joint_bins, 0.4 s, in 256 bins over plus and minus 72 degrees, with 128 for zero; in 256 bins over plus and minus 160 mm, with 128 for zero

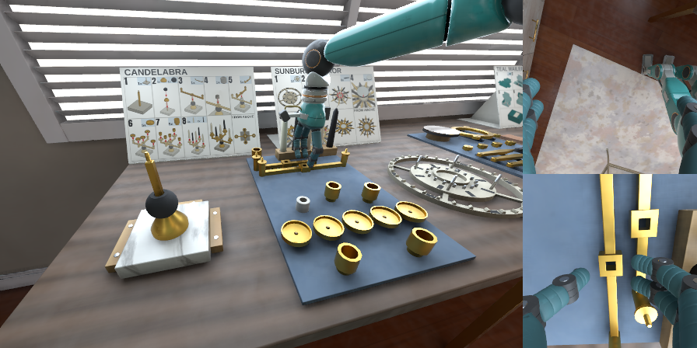R joints 66 71 -64 76 87 -75 40, 517 -426 50, 0 1 -100, 94 -35 0, 39, tips 0 -28 145, 12 28 147, -12 28 147. L joints 88 137 -54 120 -55 102 -77, 221 468 396, 0 0 -100, 0 -100 0, 126, tips 0 75 145, 12 -74 147, -12 -74 147. Torso joints 464. Base. Head -34 30. Camera 182 -50 277, 72 -48 -50, -56 -83 0

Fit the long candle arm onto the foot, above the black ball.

127 127 128 128 127 129 129 31 128 139 125 128 120 125 128 120 125 128 128 128 128 128 128 128 255 128 128 128 128 128 128 128 128 128 128 128 128 128 128 128
